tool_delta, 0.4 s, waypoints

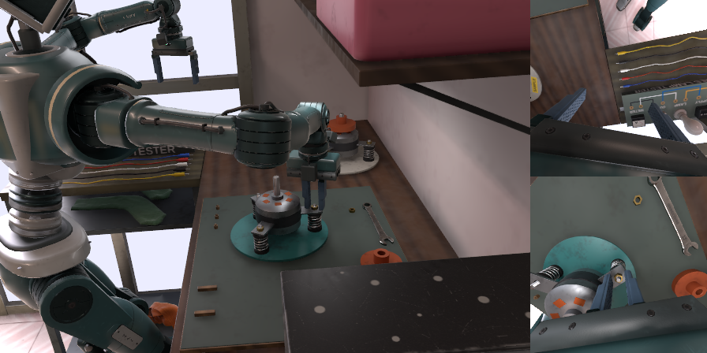R 77 564 1008, 1 100 0, 94 -1 -34, 22. L -283 372 1462, 0 100 0, -93 0 36, 110. Base. Camera 1455, -3 44 90, 100 6 0

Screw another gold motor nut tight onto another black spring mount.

R500500501500500398500 L500500500 B500500500
